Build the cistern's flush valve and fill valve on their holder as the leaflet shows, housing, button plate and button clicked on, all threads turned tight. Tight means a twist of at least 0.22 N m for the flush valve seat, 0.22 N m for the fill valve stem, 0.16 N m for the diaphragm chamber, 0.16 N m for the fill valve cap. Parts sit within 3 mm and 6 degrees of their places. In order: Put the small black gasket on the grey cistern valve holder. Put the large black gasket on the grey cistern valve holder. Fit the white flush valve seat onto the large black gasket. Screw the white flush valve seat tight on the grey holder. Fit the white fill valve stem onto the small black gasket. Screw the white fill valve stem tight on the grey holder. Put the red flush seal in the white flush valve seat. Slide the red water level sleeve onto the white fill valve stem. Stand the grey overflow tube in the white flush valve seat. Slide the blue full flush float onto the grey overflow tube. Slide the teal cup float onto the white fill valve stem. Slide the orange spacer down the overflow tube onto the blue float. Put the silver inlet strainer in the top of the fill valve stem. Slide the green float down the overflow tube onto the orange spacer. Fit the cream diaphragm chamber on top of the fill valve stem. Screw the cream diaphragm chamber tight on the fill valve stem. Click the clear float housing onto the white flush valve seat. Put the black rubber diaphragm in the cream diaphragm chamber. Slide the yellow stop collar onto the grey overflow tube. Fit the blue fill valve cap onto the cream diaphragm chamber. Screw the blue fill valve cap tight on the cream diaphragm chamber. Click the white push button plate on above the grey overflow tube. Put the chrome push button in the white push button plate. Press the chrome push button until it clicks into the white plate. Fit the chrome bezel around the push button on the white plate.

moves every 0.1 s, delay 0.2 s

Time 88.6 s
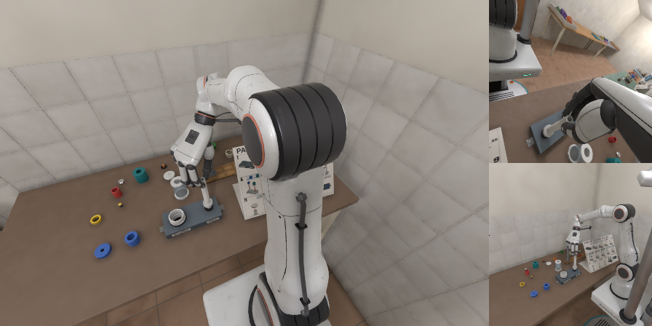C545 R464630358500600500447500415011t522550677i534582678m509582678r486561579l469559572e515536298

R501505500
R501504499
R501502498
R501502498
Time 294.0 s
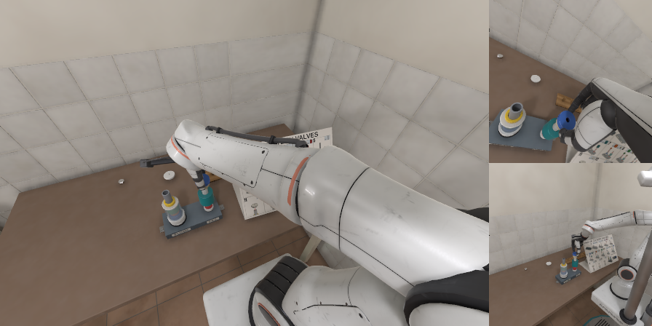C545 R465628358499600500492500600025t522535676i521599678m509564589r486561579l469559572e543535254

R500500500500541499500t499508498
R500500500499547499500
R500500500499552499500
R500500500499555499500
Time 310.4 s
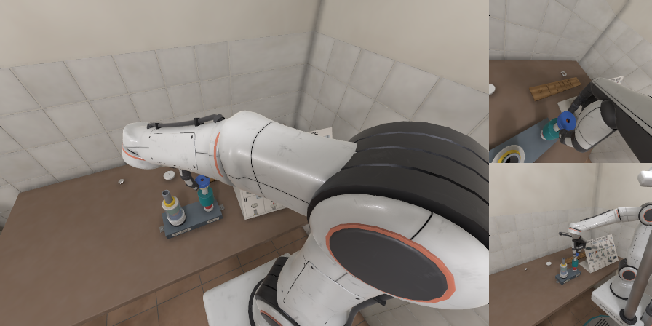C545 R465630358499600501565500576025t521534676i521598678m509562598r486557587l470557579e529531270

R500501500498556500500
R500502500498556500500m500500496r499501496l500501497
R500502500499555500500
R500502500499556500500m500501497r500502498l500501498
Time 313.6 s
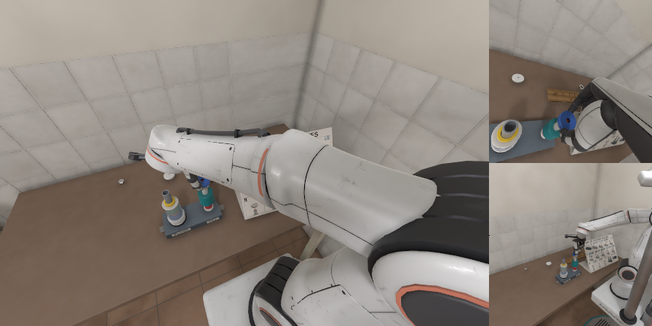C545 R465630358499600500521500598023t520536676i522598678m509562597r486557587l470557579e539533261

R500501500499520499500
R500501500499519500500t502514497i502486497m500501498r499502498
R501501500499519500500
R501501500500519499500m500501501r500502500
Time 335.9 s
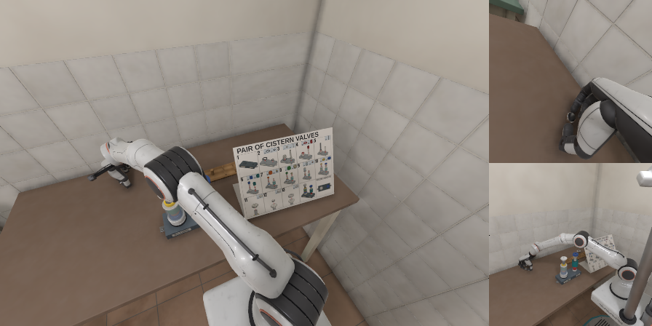C545 R356683397500600499420500561016t524540655i524593656m509562605r486557594l470556585e463583322

Rt500502500i501495500
Ri501495500
Rt500502500i501495500
Rt500500499i500499499r500500499l501500499
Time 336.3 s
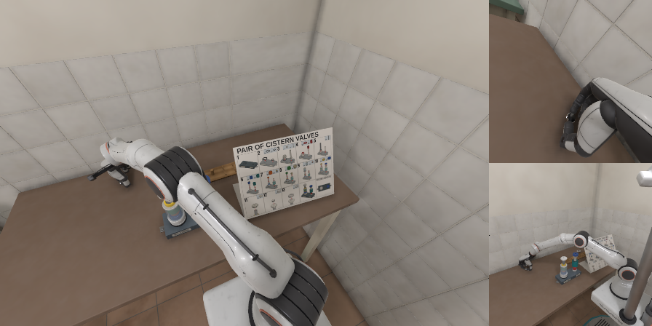C545 R356683397500600499420500561009t524545655i525588657m509562605r486557594l470556585e463582322

Rt500503498i500498498m500500497r500500497l501500497
Rt501505497i501496497m500499495r500500496l501500496
Rr500500496l501501496
Rt501505499i501495499m500500495r500500496l501501496
Rt500505499m500500495r500501496l501501496
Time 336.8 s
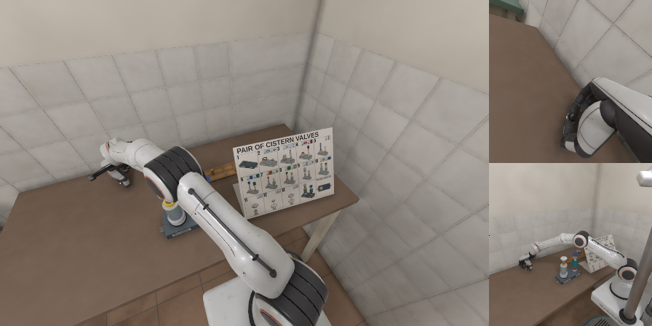C545 R356683397500600499420500561007t525545654i525586656m509561602r486557591l470556582e463582322

Rm500500496r500501496l500501497
Rt500506499i500494498m500500496r500501496l500501497
Rm500500496r500501496l500501497
Rm500500496r500501496l500501497
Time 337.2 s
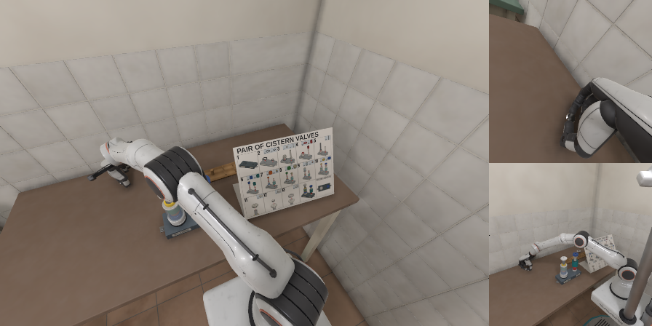C545 R356683397500600499420500561006t525546654i526586657m509561596r486558586l470557577e463582322

R501496500t501506498i501494497m500501497l500501497
R502482499m500502498r499502498
R504466498
R513451492m500502498r499502499
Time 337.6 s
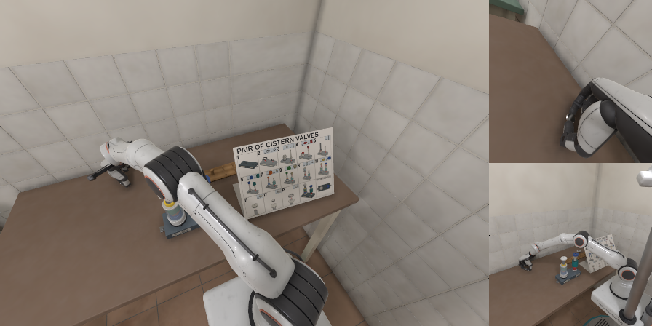C545 R356683397500600499420500561006t525546655i525586657m509561591r486559581l469559573e463582322

R524447485
R533447479
R540452475
R544458472
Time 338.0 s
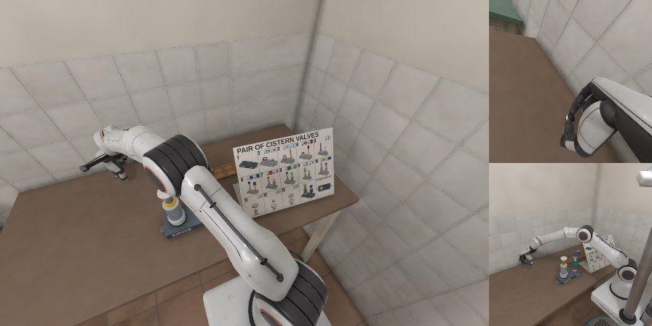C545 R361665394499600500420499561008t525546655i525586656m509564589r485561580l469559572e469569317

R546462471
R549464469
R550467468
R551469467
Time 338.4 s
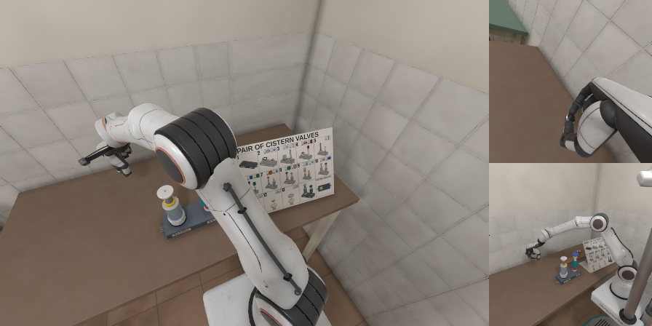C545 R379647382498600501421498561008t525546655i525586656m509564589r485561580l469559572e486548305

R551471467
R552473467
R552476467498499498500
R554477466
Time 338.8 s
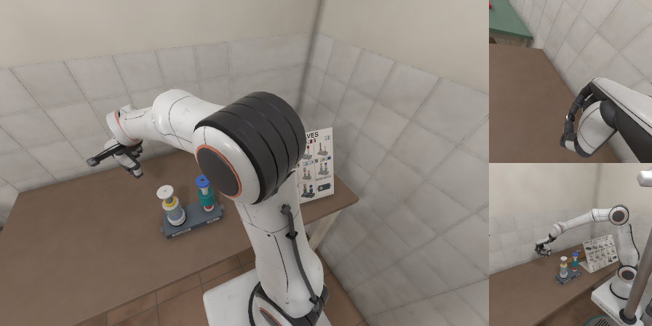C545 R400633369498600501421498561008t525546655i525586656m509564589r485561580l469559572e506535290

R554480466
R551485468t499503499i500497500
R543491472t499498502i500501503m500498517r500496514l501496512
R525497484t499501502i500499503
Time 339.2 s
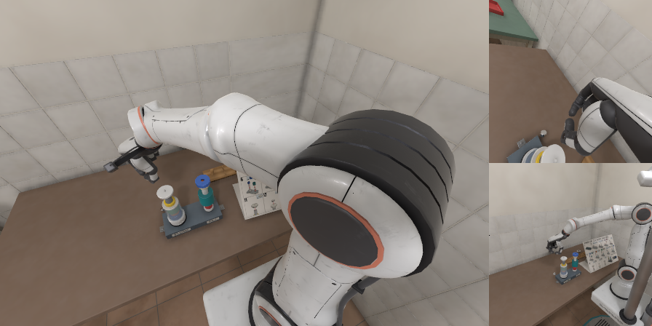C545 R423624355497600501420497560000t526551653i526580654m509564589r485561580l469559572e527531272

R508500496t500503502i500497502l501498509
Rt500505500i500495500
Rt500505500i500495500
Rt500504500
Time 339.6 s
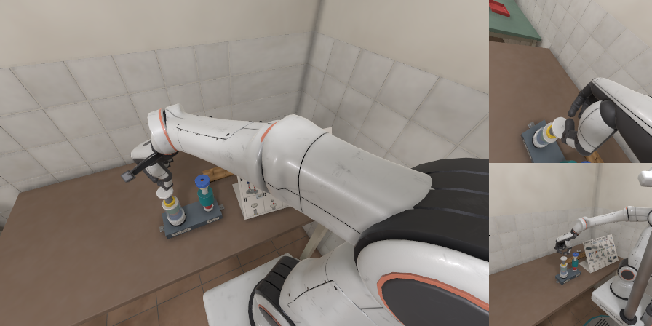C545 R434622347498600500420498560000t524553655i526579657m509562605r486557593l470555584e536532262

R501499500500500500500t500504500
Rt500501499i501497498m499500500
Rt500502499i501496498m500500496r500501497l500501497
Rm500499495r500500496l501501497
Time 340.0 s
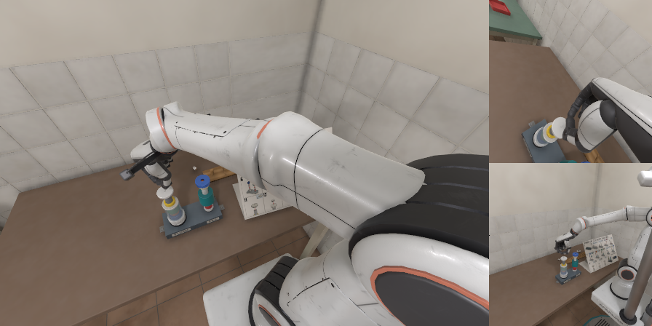C545 R434622347499600499420500560000t525557655i526576658m509562605r485557594l470555584e536532263

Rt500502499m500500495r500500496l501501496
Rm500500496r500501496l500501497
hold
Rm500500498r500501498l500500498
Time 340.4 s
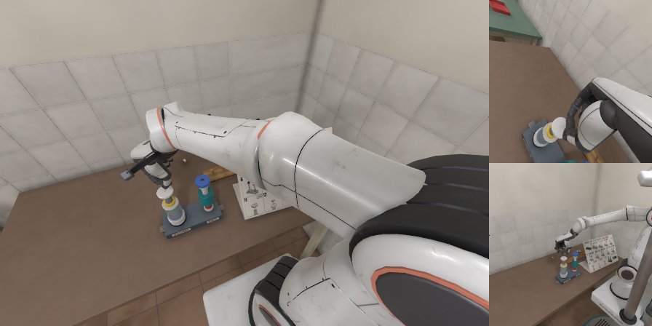C545 R434622347499600499420500560000t524557655i527574657m509562600r486557590l470556581e536532263

R501498502501500500500
R499491511503501498500t500501499r500500499
R496487523505502496500i500499499
R492496540507503494500t500495500i499506500m500500502r500500501l501500502
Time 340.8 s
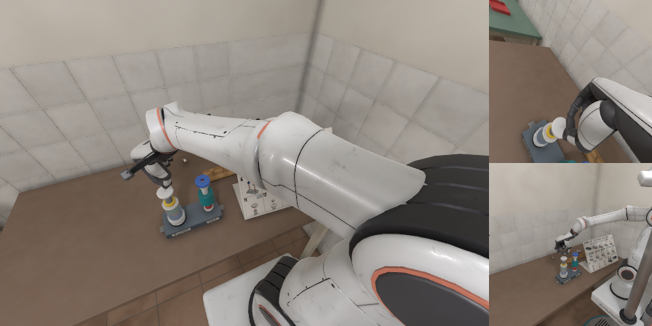C545 R434622348499600500420500560000t524557655i527574657m509562597r486558587l469557578e536532263

R490510554509503493500t500485501i498517500m500500503r500500503l500500504
R489519560509503493500t500480500i498519499m500500503r500501505l500500504
R490523559510503493500t499484500i498517499m500500503r500500503
R491526557510503493500t500492500m499500506r500500503l501500502
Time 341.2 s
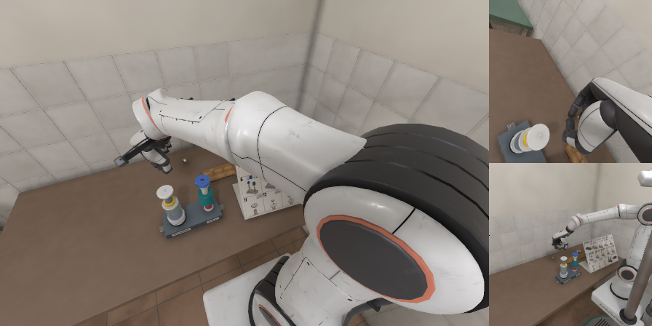C545 R431621364508599509422500563000t524550655i526582657m509562599r486558588l469556580e526531272

R490528556510503494500i499503500
R490531557510503494500t500501500m500500503r500499502l501499502
R491535555510502493500
R492539552510502493500r500499501
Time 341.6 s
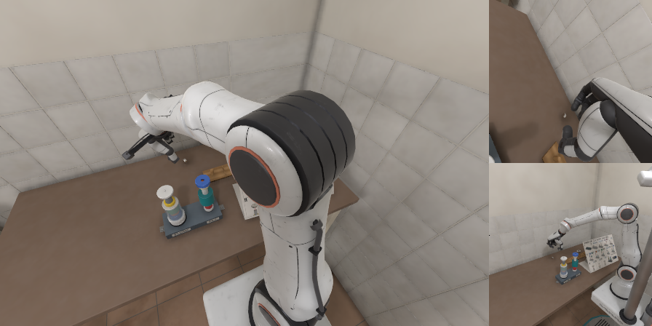C545 R427631390519596519426501567024t524535655i524598656m508562605r486558592l470556583e510534289

R492542547510502494500
R493543537509502495500
R495543528507501496500t500499500
R498536516506500498500
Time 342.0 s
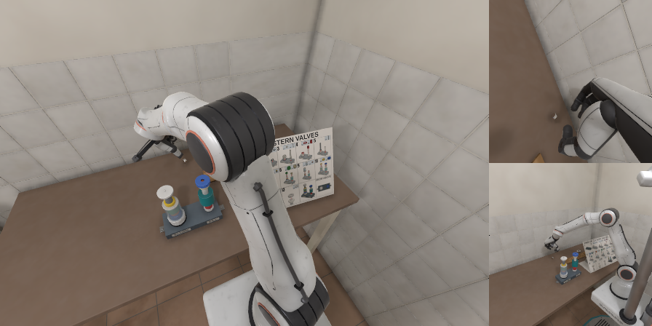C545 R424648413530591529429502570022t524536655i524598656m509562606r486557594l470555585e495544306

R500527506
R501514500503500500500
hold
hold
